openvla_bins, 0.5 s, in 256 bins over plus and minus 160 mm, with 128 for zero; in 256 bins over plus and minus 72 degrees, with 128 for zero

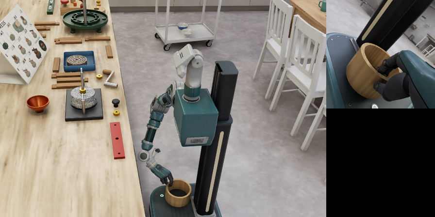R 30 448 2212, 27 89 37, 77 3 -63, 5, tips 16 39 123, 24 59 125, 8 59 125, -10 40 58, -21 40 53. Base. Camera 1959, 6 -81 -58

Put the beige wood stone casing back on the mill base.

110 73 118 128 128 128 0 128 128 128 128 128 128 128 127 128 128 128 128 128 129 127 128 128 128
